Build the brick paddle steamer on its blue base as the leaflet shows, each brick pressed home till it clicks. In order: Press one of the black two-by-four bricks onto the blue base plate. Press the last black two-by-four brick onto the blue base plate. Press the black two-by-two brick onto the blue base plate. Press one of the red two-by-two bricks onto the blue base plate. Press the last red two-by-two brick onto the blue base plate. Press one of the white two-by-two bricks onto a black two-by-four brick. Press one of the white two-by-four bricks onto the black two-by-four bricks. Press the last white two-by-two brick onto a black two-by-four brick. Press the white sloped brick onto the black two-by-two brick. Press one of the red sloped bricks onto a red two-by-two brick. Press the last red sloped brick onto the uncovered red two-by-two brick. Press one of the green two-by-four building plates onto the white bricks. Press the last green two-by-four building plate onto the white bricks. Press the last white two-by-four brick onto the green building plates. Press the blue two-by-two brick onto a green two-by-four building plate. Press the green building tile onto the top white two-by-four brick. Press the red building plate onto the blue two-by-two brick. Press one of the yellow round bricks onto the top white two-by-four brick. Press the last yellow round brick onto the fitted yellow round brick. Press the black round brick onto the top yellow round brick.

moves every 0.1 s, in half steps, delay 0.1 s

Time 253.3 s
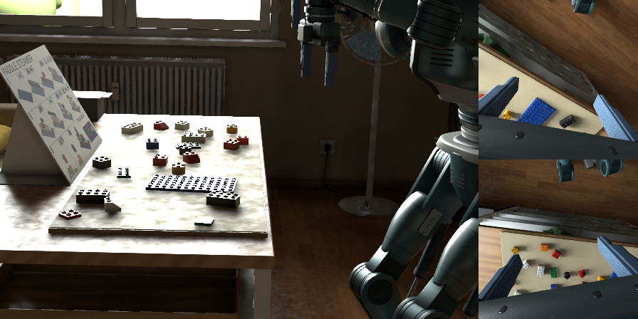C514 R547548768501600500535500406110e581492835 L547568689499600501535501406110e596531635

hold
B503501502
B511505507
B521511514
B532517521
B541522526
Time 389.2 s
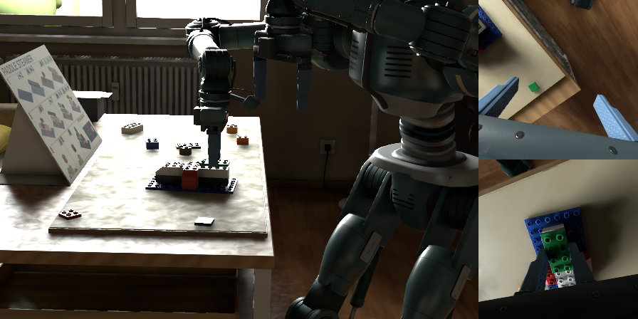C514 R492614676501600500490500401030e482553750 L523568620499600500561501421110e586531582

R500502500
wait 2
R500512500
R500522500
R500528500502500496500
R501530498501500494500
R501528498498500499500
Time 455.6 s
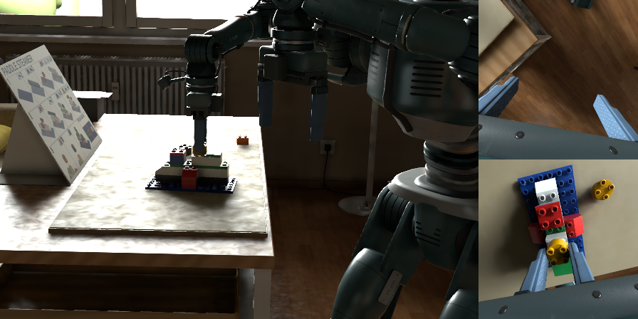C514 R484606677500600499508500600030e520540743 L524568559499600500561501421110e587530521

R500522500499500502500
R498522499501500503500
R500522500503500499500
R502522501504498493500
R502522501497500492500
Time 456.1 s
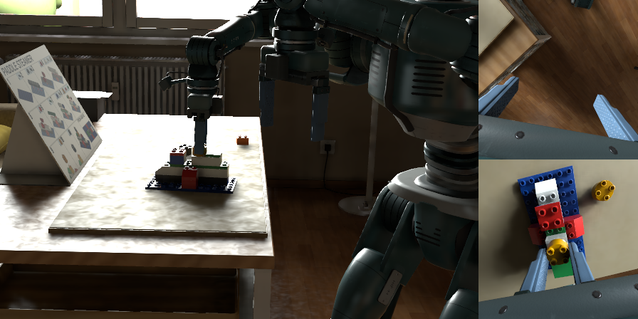C514 R484607677498600500508500600030e520540743 L524568559499600500561501421110e587530521

R501522498494500495500
R500522500496500498500
R500520500500500500500
R500510500
R500502500
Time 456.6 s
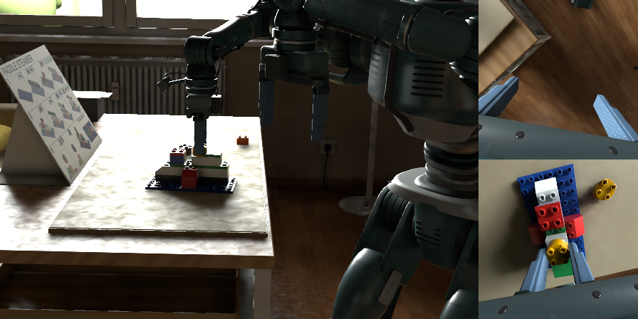C514 R484607677500600499508501600030e520540743 L524568559499600500561501421110e587531521

R500500500501500498500
hold
hold
hold
R500500500500500500515
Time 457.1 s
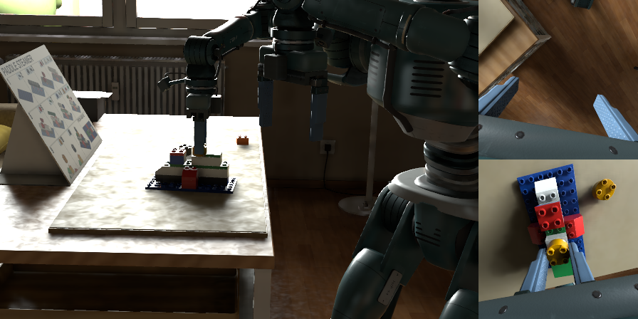C514 R484607677501600499508501600030e520540743 L524568559499600500561501421110e587530521

hold
hold
hold
R500488500
R500470500
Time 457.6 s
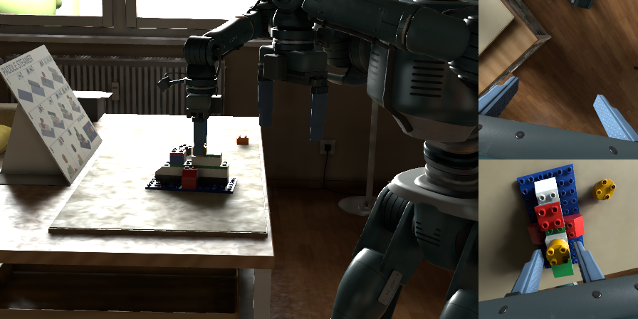C514 R485607677501600499508501600045e520540743 L524568559499600500561501421110e587530521

R494460511500506500500
R485460528500520500500e519502510
R475476543500530500500
R470496552500536500500
R471514555500538500500
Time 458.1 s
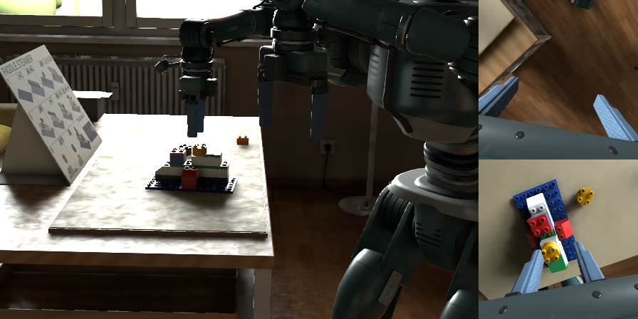C514 R481599684500600499523501597045e524540745 L524568559499600500561501421110e587531521

R472522553502538501500
R472526549502538501500
R473532547502538501500
R475540543500536500500
R481548537500534500500
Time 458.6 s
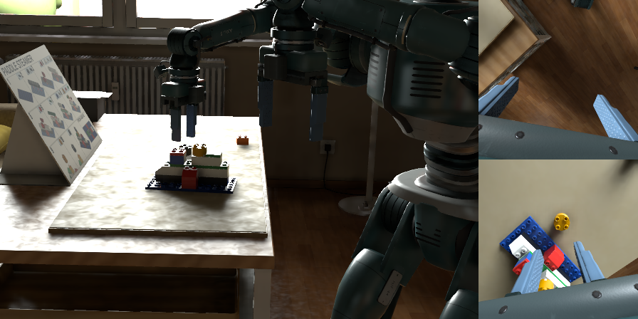C514 R473606697500600500556500583045e528537747 L524568559499600500561501421110e587531521

R486552527502526501500
R493548514502514501500
R496536507
hold
hold
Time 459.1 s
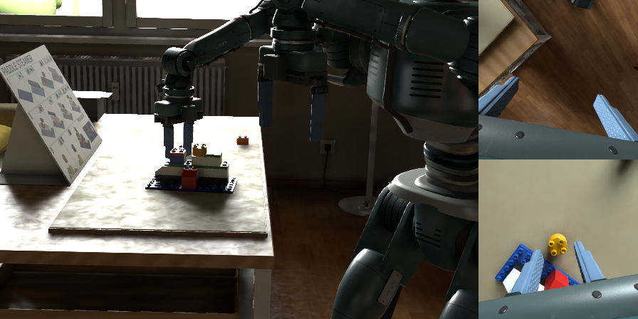C514 R471617702500600500568500573045e526537746 L524568559499600500561501421110e587531521

hold
hold
R500516496
R502532492
R501538494
R501534498
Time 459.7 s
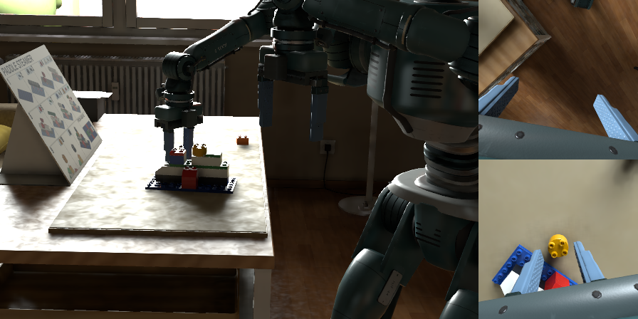C514 R471620701500600500568500573045e525538745 L524568559499600500561501421110e587531521

R500520500
hold
hold
R500500500500498500460
R500500500500500500460
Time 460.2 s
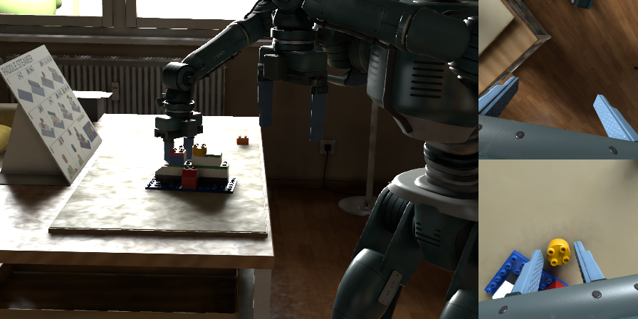C514 R471625701500600500568500573045e523538745 L524568559499600500561501421110e587531521

R500500500500500500460
R500500500500500500466
hold
hold
R500496500
R501482498e507502504
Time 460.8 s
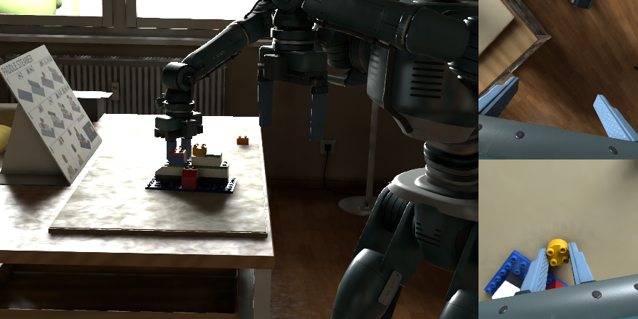C514 R471625701500600500568500574029e523538745 L524568559499600500561501421110e587531521

R501466498e512502506
R500458500
R499460502
R502478501
R500492500
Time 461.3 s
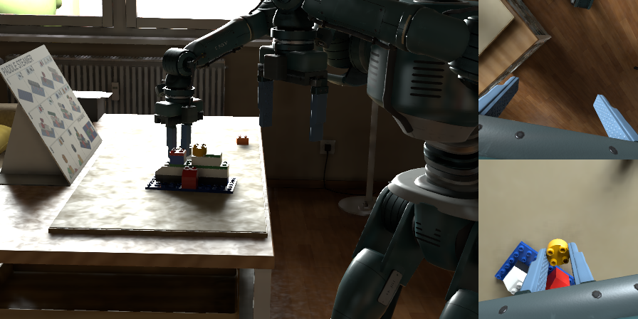C514 R471616701500600500568500574029e526538746 L524568559499600500561501421110e587531521

hold
hold
R505488491500494500500
R510474481500486500500
R517458473500478500500
R520448465498472499500
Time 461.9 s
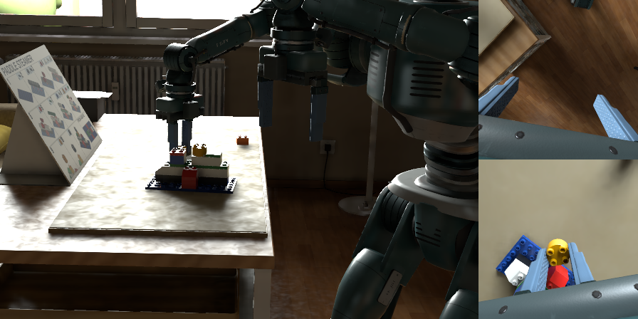C514 R472613699500600500564500577029e527538746 L524568559499600500561501421110e587531521

R522444462498468499500
R520444461500466500500
R521444459500466500500
R521444459499466497500
R525446457499466497500
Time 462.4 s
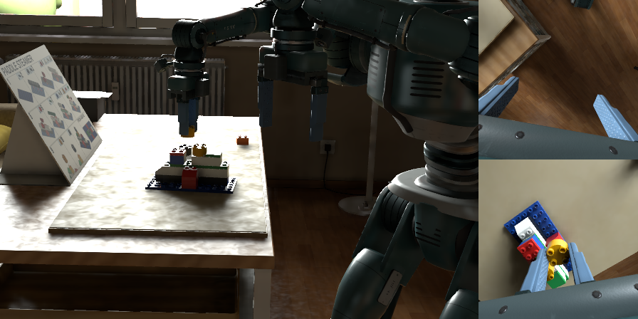C514 R477598689500600500540500592029e527538746 L524568559499600500561501421110e587531521

R527454453500466500500
R525494457500470500500
R519534465499476497500
R510550481499486497500
R504542493500496500500
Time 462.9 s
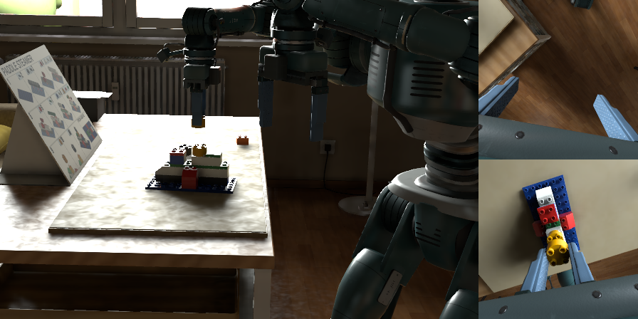C514 R484593679501600500512500599029e521539744 L524568559499600500561501421110e587531521

R500522500
R500506500
hold
hold
R500510500
R502518501499498502500e502506501
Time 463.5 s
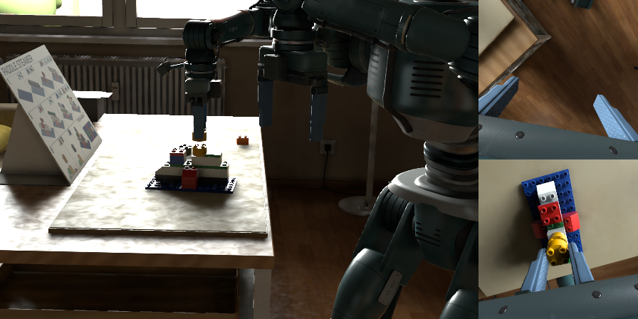C514 R484599678501600500511500599029e520540743 L524568559499600500561501421110e587531521

R502516501
R500506500
hold
hold
R500500500
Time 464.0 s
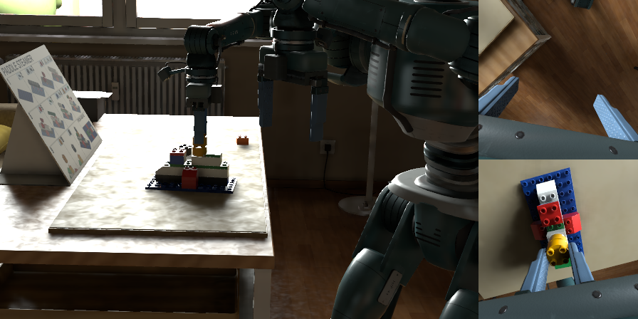C514 R484601678500600499510501600029e521540743 L524568559499600500561501421110e587531521

R503500499500502500500
R501500498
R501502498
R501504498
R500506500
R500514500
R500520500
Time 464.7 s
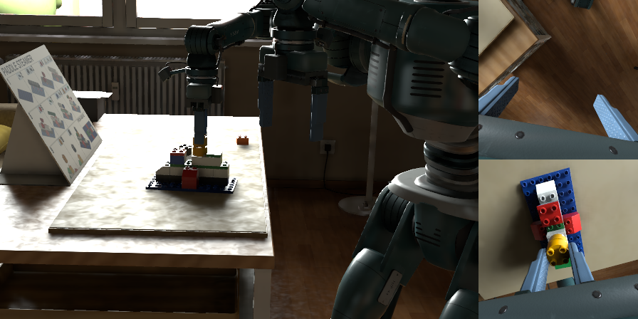C514 R485602678500600499511501599029e521540743 L524568559499600500561501421110e587531521

R500522500501500503500
R499522502500500504500
R499522502501500498500
R502522501503500490500
R502522501497500492500
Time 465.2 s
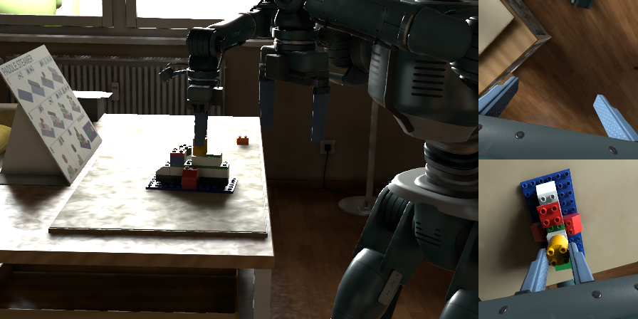C514 R485602677499600500511500599029e520540743 L524568559499600500561501421110e587531521

R500522500493500496500
R500522500496498498500
R500520500501498498500
R500512500
R499502502
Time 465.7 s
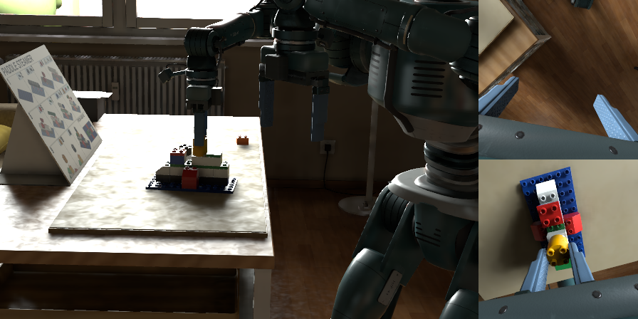C514 R485603677500600499511501599029e521540743 L524568559499600500561501421110e587531521

R499500502500500500500
hold
R500500500
hold
R500500500500500500515
hold
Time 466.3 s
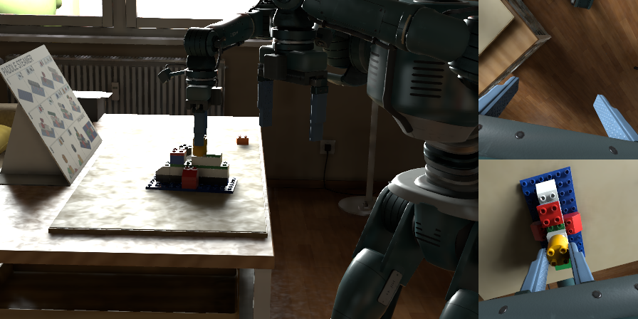C514 R484603678500600499511501599029e521540743 L524568559499600500561501421110e587531521

hold
hold
R500498500
R500482500
R500462504
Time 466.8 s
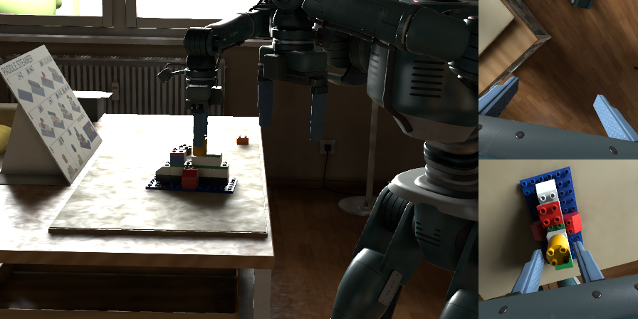C514 R485602678501600499511501599044e521540743 L524568559499600500561501421110e587531521

R498446521500502500500
R493444544500506500500
R486474570500510500500
R482508590500512500500e563490526
R483532597500512500500
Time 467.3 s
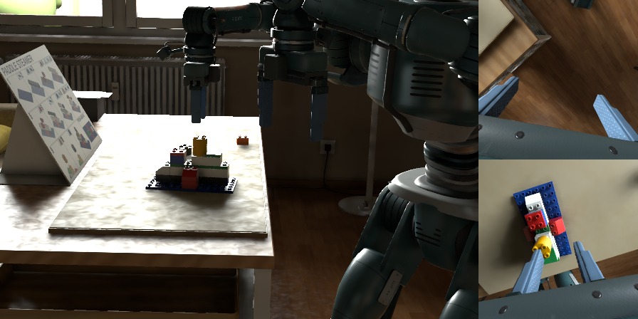C514 R482592689500600499516501599044e528538747 L524568559499600500561501421110e587531521

R483540597502514501500
R484542595503516499500
R484542595502516501500
R484542595502514501500
R483540597502514501500e522500505
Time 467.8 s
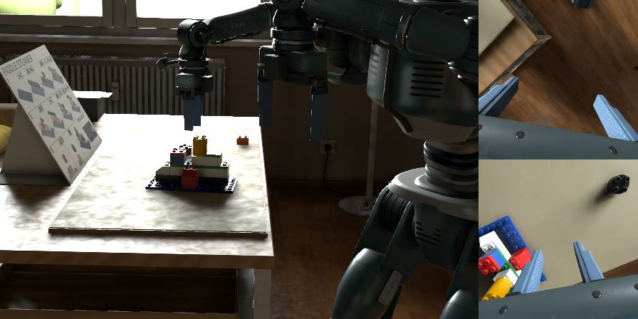C514 R478603714500600500529500596044e541534751 L524568559499600500561501421110e587531521

R482540594500514500500e510508503
R483540593500514500500e504508502
R484540591502514501500e496506500
R486536583502512501500e496508500
R487528563502508501500
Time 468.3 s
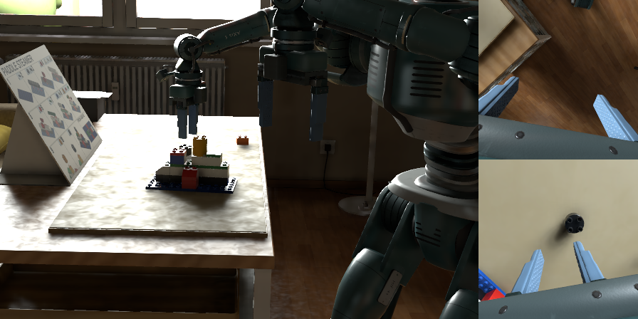C514 R473613739500600500541500591044e544535752 L524568559499600500561501421110e587531521

R491518543502506501500
R496508521
hold
hold
R500500500
R500502500
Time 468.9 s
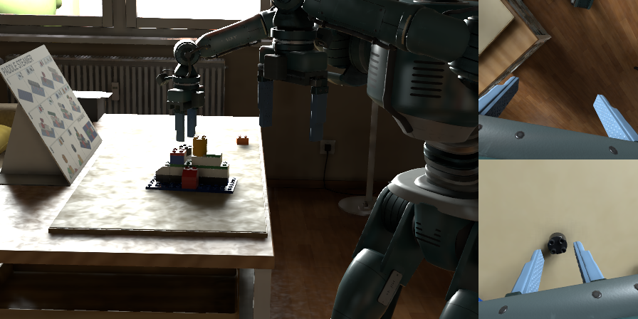C514 R472617747500600500544500590044e542536751 L524568559499600500561501421110e587531521

R501516498
R499532497
R499538497
R501534498
R502520501
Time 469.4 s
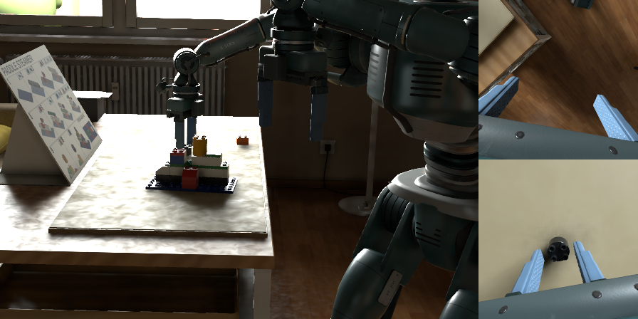C514 R472623747500600500544500590044e540537751 L524568559499600500561501421110e587531521

R500506500
hold
hold
R500500500500500500460
R500500500500500500460
R500500500500500500460
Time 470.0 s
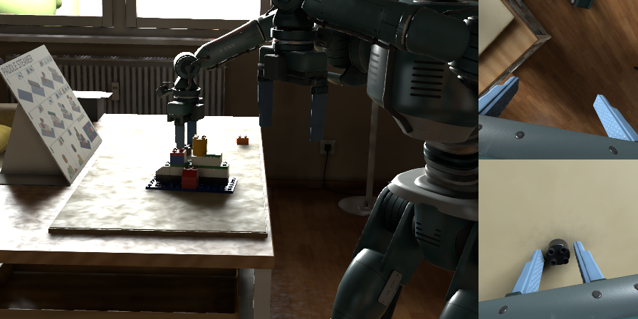C514 R472625747500600500544500590043e540537751 L524568559499600500561501421110e587531521

R500500500500500500466
hold
hold
R500496500
R500482500
R500466500
